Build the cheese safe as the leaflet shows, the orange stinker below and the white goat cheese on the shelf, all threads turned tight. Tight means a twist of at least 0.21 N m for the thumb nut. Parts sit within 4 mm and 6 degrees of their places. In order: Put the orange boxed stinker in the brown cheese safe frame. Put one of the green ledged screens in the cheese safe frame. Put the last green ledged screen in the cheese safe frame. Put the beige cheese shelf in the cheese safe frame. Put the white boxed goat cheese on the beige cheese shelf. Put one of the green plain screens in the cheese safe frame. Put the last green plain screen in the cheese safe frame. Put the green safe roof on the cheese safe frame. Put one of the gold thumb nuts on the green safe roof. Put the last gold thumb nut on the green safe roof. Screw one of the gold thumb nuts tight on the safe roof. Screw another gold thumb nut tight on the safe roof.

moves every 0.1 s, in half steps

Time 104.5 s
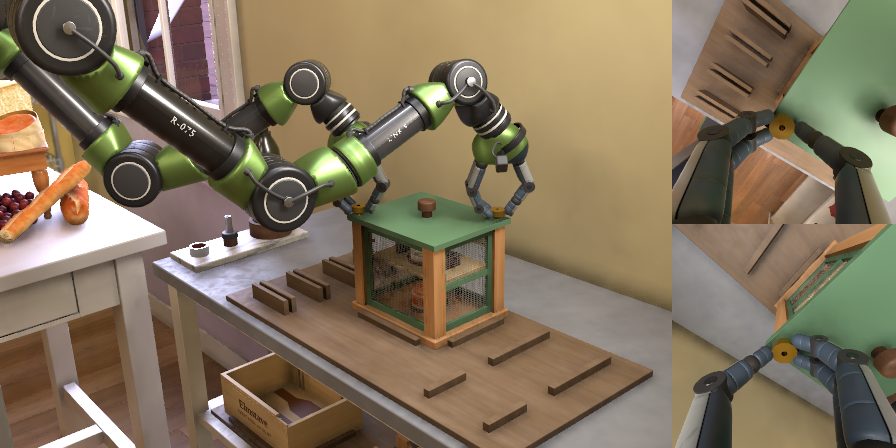C520 R561619583501599514401499514019t500480644i512516646m488516646e470593543 L503618598506599513589501455021t500519645i512481647m488482646e405600602

R493496503499652497500i500491497 L493498503500640500500m500506498
R495496501498656499500 L495498501498650499500t500491497i500510497m500507498
R495496501497656498500i500492497m500493498 L496496502498654499500t500489497m500507498
R495496501497640498500t500508497i500494498m500495498 L496496502497642498500t500492498i500508498m500505499
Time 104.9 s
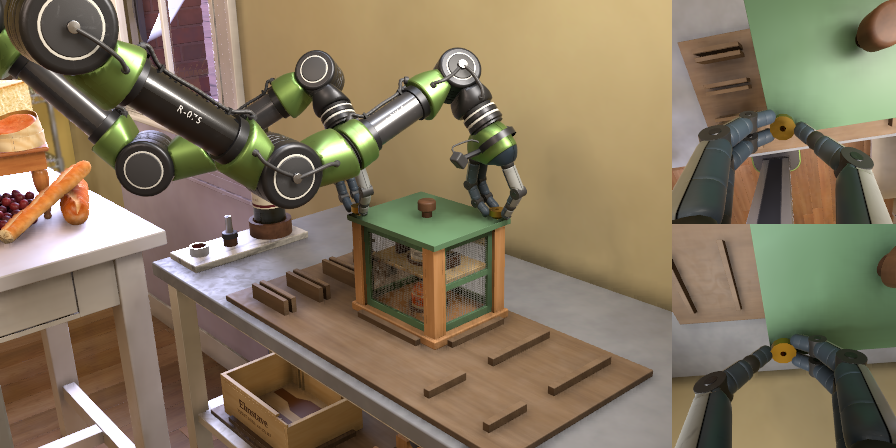C520 R561619583511599509446498584019t500479645i512515646m488515645e473585551 L502619598513599505528502404019t500519644i512483646m488483646e410596607

R496496500497560498500t500503499i500498499m500498499 L497496501496582500500t500498499i500503499m500502499
R498496499498468499500t500499500i500501500m500501500 L498496499497506501500t500501500i500499500m500499500
R498496496498396499500t500498500i500502500m500502500 L498498499499432502500t500503500i500498500m500498500
R498496496498364499500t500498500i500503500m500504500 L498498496500384500500i500497500m500498500
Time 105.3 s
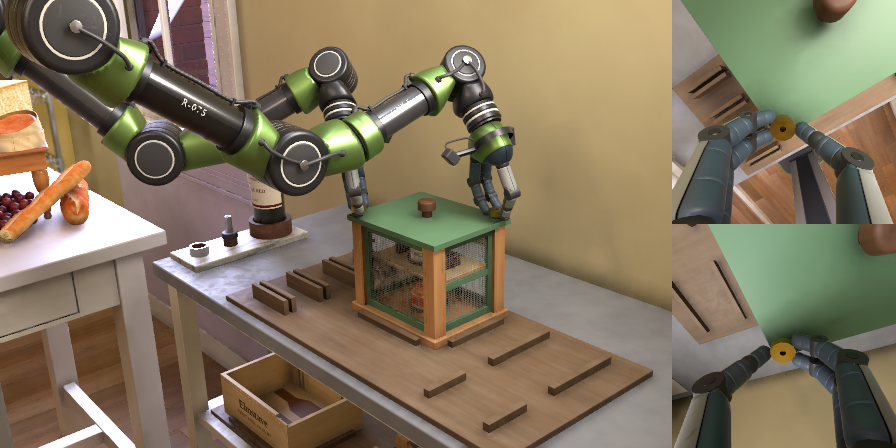C520 R561619584512599508451499587023t500477645i512517646m488516646e473584551 L503618598514599501507500400022t500521644i512482646m488481646e412593609

R498496496498352499500 L498498496500360500500
R499498497499350497500m500502501 L499498497501352498500t500502501i500499500m500499501
R501498498501348498500t500504499i500497500m500497500 L501498498501350498500t500497500i500504499m500502500
R503498499502364497500t500510497i500493498m500493498 L501498498500360496500t500492498i500508498m500506499
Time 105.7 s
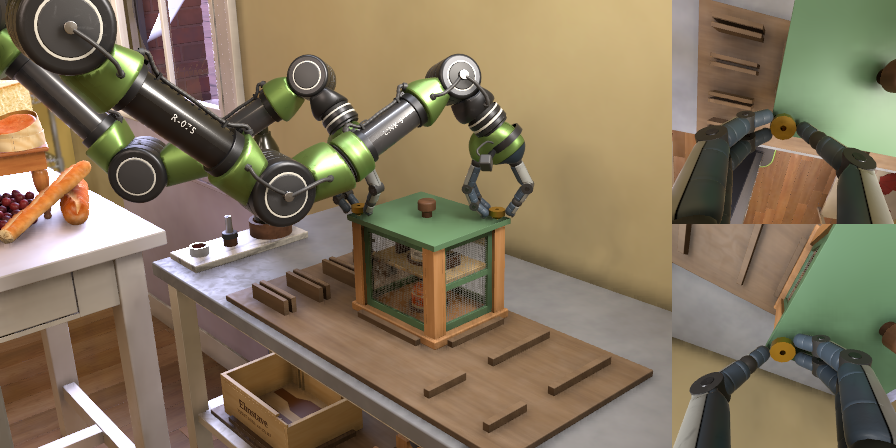C520 R561619583502599513402499521025t500476645i512519646m488519646e470592543 L502619598507599511578502437025t500522645i512480646m488480646e406599604

R501496498502442497500t500499501i500499501m500499501 L501496498500422496500t500499500i500499500m500500501
R498496499501534498500t500501500i500499500m500499500 L497496501500496496500t500498499i500502499m500503499
R494496499500608500500t500504499i500494498m500496499 L495498501501570498500t500494498i500507498m500507498
R493498503500640500500t500510497i500491497m500492497 L493500503500616500500t500490496i500510497m500510496
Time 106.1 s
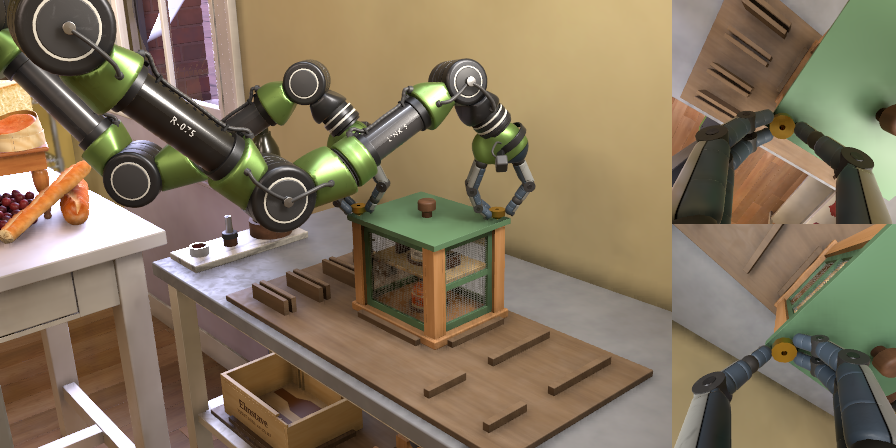C520 R561619583501599514401499515022t500478645i512517646m488517646e470593543 L503618598506599512589500454020t500520644i512481646m488483646e405600602

R493498503498652499500 L495498504500640500500m500507498
R496498502498654499500t500511496i500493498m500492497 L496498502498650499500t500489497m500507498
R496496502497656498500 L496496502498652499500t500490497
R495496501497640498500t500508498i500495499m500494499 L496496502498642499500t500493498i500506498m500505498
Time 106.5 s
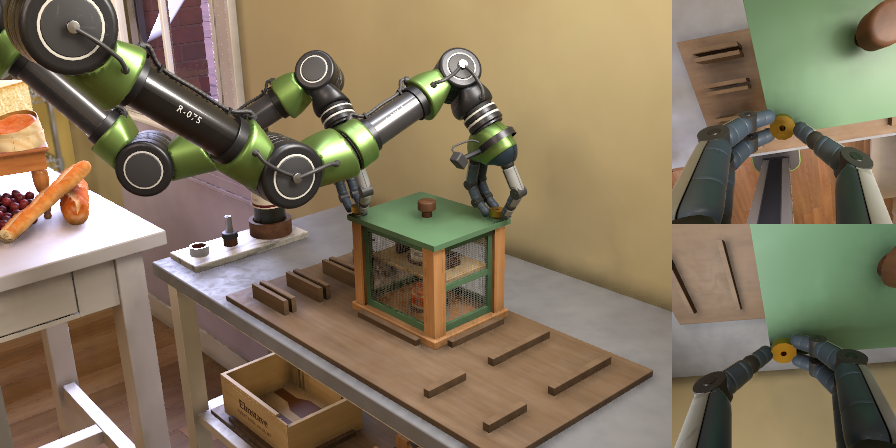C520 R561619583511599509446498584019t500480644i512516646m488515645e473585551 L502619598513599505528501404018t500518644i512482646m488483646e410596608

R496496500497560498500t500502500i500498500m500498500 L497496501497582501500t500498499i500502499m500502499
R497496498497468501500t500499500i500501500m500501500 L498496499497506501500t500501500i500499500m500499500
R497498498497396501500t500498500i500502500m500502500 L498498499500432500500t500503500i500498500m500498500
R498498496498362499500t500498500i500503500m500503500 L499498497500384500500i500498500
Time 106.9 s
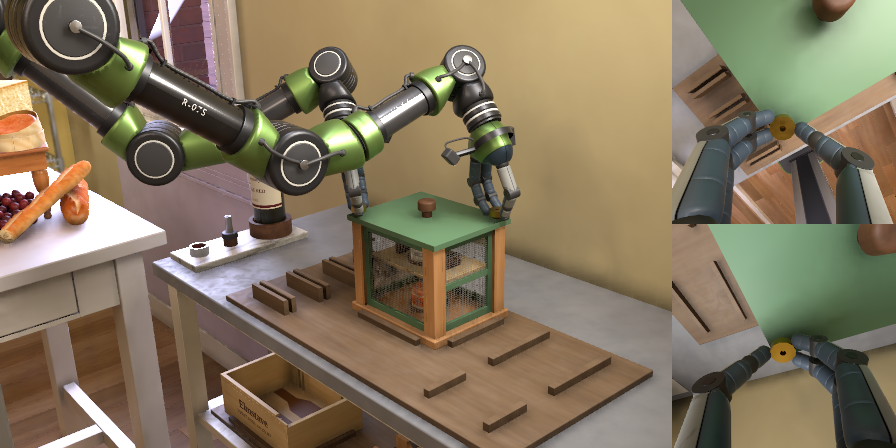C520 R561619584511599507451499587022t500477645i512517646m488516646e474584552 L502618598514599502507501400022t500520644i512481646m488481646e412593609

R499498497499352497500m500503500 L499498497500360500500
R499496497499348497500t500499501m500501501 L499498497498350499500t500503501i500502500m500502500
R501496498501348498500t500504499i500497499m500496499 L501498498499348497500t500499501
R503496499502364497500t500509497i500492498m500492498 L501498498500360496500t500493499i500506499m500506499
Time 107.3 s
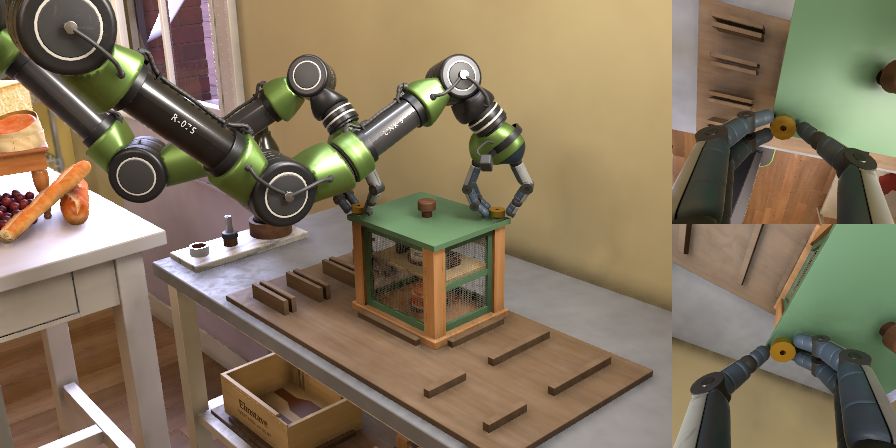C520 R561619583501599513402499520025t500476645i512518646m488518646e470592544 L502619598507599511578501437024t500523645i512481646m488482646e406599604

R501498498502444497500t500512496i500490497m500490497 L501496498502422497500t500497501i500502501m500501501
R498496499501534498500 L498498499502496497500t500500501i500501500m500501500
R496496500500606500500i500490497 L495498501501570498500t500497499i500505499m500506498
R495496501500640500500i500490497m500491497 L493500503500616500500t500491496i500508497m500509497
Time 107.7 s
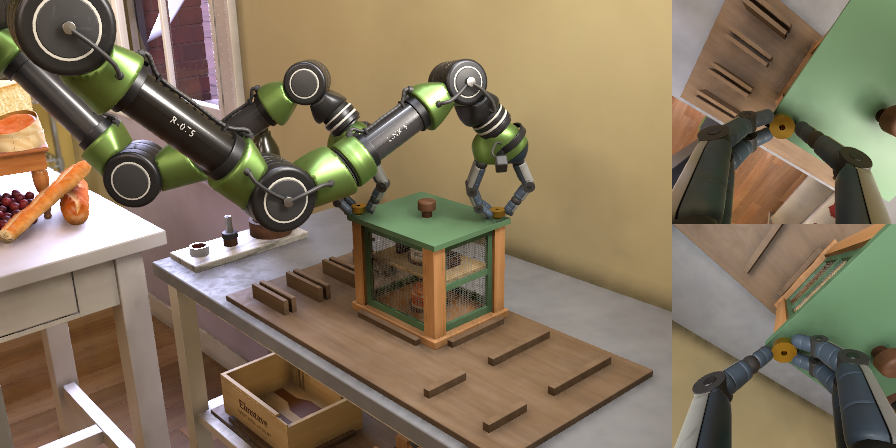C520 R561619583501599514401499515019t500480644i512516646m488515646e470593543 L503618598506599513589500455021t500520645i512481647m488482647e405600602

R493496503499650497500t500509497 L493498503500642500500t500492496m500507497
R495496501498654499500 L496498502498652499500t500492497i500508498m500507498
R495496501498654499500t500510497 L496496502498654499500
R495496501496640500500t500508498i500494498m500495498 L496496502497642498500t500493498i500506498m500505498
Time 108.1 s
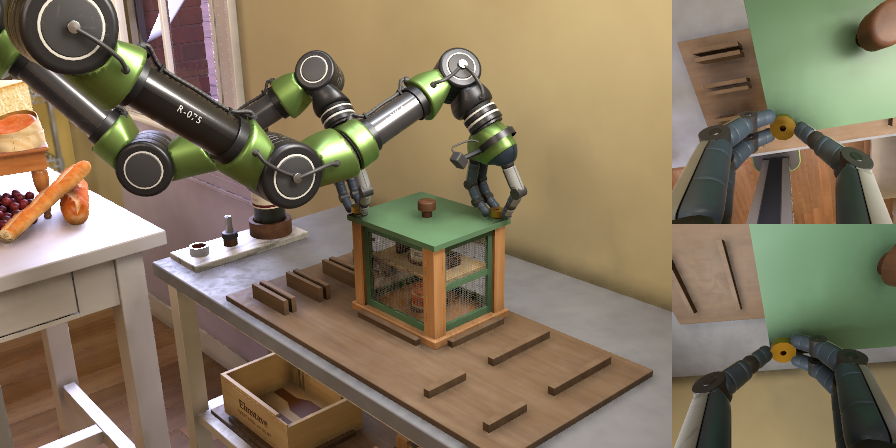C520 R561619583511599509446498584019t500479644i512516645m488514646e473585551 L502619598513599505528502404019t500519644i512482646m488484646e410596607

R496496500496560500500t500503499i500498499m500498499 L497496501496582500500t500498499i500502499m500502499
R497496498496468500500t500499500i500501500m500501500 L498496499497508501500t500501500i500499500m500499500
R495498497500394500500t500498500i500502500m500502500 L499496497500432500500t500502500i500498500m500498500
R496496495500362500500t500498500i500502500m500503500 L498496496500386500500t500503500i500497500m500497500
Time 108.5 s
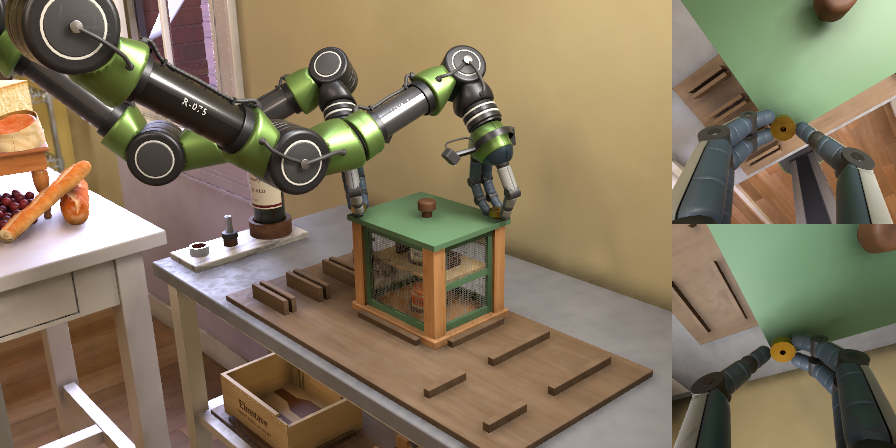C520 R561619584512599507452499588022t500477645i512518646m488515646e474584552 L503619598514599502507501400022t500521644i512482646m488482646e412593609

R498496496500350500500 L498498496500360500500i500497500
R499496497499348497500t500498501i500502501m500502501 L499498497498352499500t500502501i500499500m500499500
R503498499502348497500t500504500i500498500m500498500 L501498498499348497500t500496499i500504499m500503499
R503498499502364497500t500509498i500494499m500494499 L503498499500360496500t500491498i500508498m500507498
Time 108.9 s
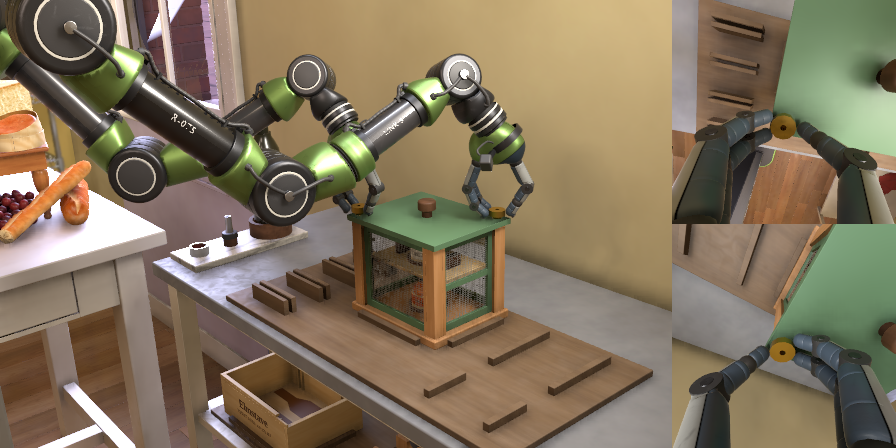C520 R561619583501599513402499520026t500476645i512519646m488518646e470592544 L502619598507599511578501437025t500523645i512480646m488480646e406599604

R501498498502444497500t500502500i500499500m500500501 L501498498502422497500t500497501i500503501m500502501
R498496499501534498500i500499500m500499500 L498498499502496497500t500502501i500499501m500499501
R493496500501606498500t500504499i500495498m500495498 L495498501501570498500t500498499i500504498m500503499
R493498503500640500500t500510497i500491497m500491496 L493500503500616500500t500492497i500508497m500507498
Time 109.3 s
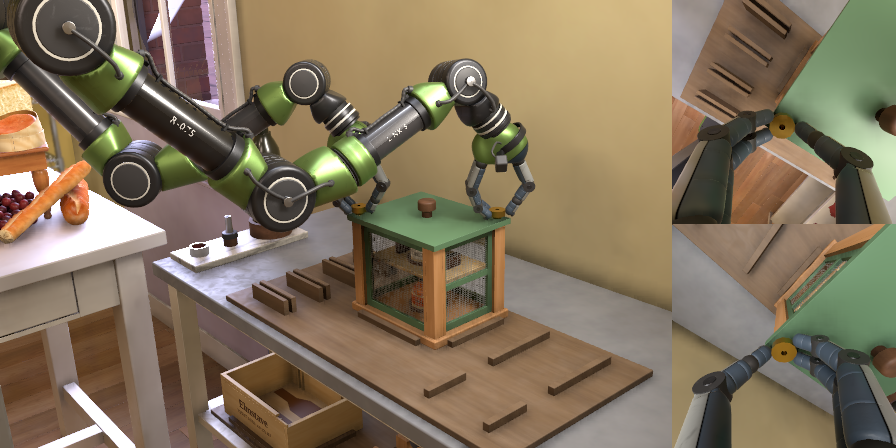C520 R561619583501599514401499515022t500478645i512517646m488517646e470593543 L503618598506599513589500455022t500521645i512481647m488481646e405600602

R495498504498650499500t500511496m500491496 L493500503500640500500m500507498
R496498502498654499500t500512496i500493498m500492497 L495498504498650499500t500490497i500508498m500506498
R495496501498654499500m500492498 L496498502498654499500
R495496501497640498500t500508498i500495499m500494499 L496496502497642501500t500492497i500507498
